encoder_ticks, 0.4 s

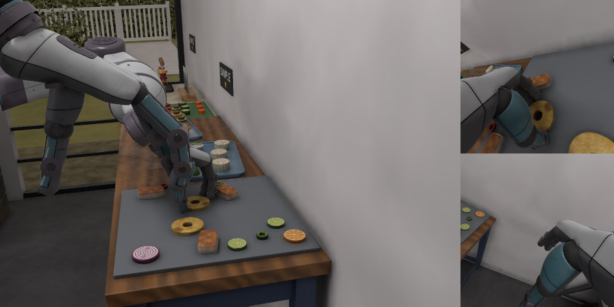R joints 116 72 -46 128 82 -99 49, 582 -329 312, 1 0 -100, 100 0 1, 119, tips 21 -14 152, 30 130 154, 6 130 155. L joints 133 47 -108 123 61 -100 126, 668 207 30, 0 1 -100, -64 -76 -1, 70, tips 21 -11 153, 34 -101 155, 9 -101 155. Torso joints 364. Camera 679 -805 496, 7 94 -33, 100 -9 -3
3366,2873,1530,3499,2976,926,2611,119,21,-14,152,30,130,154,6,130,155,3565,2583,821,3453,2742,909,3476,70,21,-11,153,34,-101,155,9,-101,155,364

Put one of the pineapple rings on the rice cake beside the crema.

3366,2873,1530,3499,2976,926,2611,119,21,-14,152,30,130,154,6,130,155,3574,2585,832,3454,2755,898,3468,65,21,-13,153,34,-100,155,9,-99,155,364
